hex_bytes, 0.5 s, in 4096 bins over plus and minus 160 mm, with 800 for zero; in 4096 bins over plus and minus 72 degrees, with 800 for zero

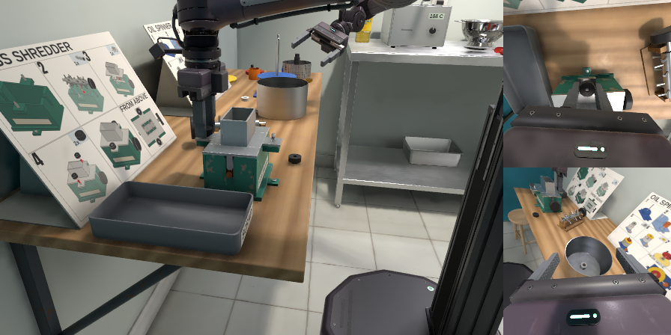R 180 167 1175, -72 41 -56, -69 -35 63, 110. L -90 242 685, 0 100 0, 33 0 94, 29. Base. Camera 351, 0 43 90, 100 -1 0

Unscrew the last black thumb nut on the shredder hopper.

8008008008008008000008028077FA8038013F4D82800800800
